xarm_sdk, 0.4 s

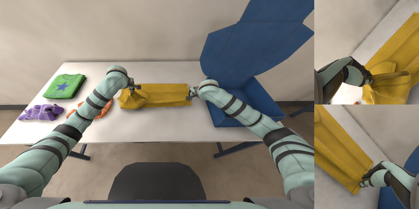R 533 -204 59, 0 0 -100, 100 1 0, 0, tips 14 35 106, 19 45 106, 7 45 105. L 546 141 113, -1 0 -100, -100 -1 1, 0, tips 11 -34 105, 18 -40 105, 3 -41 105. Base. Head 0 48. Camera 133 0 563, 57 0 -82, 0 -100 0
right.set_servo_cartesian([532.9, -203.7, 58.5, -179.8, 0.2, 90.5])
right.set_gripper_position(0)
right.move_thumb(13.8, 35.4, 105.6)
right.move_index(18.9, 45.3, 106.4)
right.move_middle(6.6, 45.1, 105.4)
left.set_servo_cartesian([546.2, 140.6, 113.1, 179.5, -0.3, -89.5])
left.set_gripper_position(0)
left.move_thumb(11.2, -34.2, 104.8)
left.move_index(18.1, -40.1, 104.9)
left.move_middle(3.1, -40.6, 105.0)
base.move(0.0, 0.0, 0.0)
head.move(0.0, 47.9)

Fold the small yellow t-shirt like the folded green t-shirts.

right.set_servo_cartesian([545.1, -203.6, 51.4, -179.9, 0.2, 90.5])
right.move_thumb(18.6, 76.1, 82.0)
right.move_index(14.6, 18.9, 92.2)
right.move_middle(4.2, 32.9, 98.9)
left.set_servo_cartesian([586.7, 141.8, 89.5, 179.8, -0.3, -89.5])
left.set_gripper_position(2)
left.move_thumb(17.9, -70.6, 82.5)
left.move_index(14.1, -15.7, 90.0)
left.move_middle(4.2, -29.0, 98.6)
